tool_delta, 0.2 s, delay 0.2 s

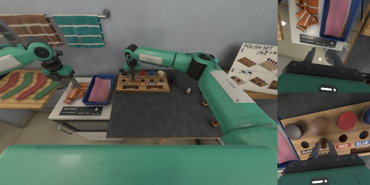R -43 494 523, 0 100 0, 100 0 0, 31. L -379 385 348, 0 100 0, 100 0 0, 58. Base. Head 0 52. Camera 1394, 0 79 61, 100 0 0

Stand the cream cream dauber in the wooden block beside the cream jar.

R499500494500500500504 L500500500 B500500500
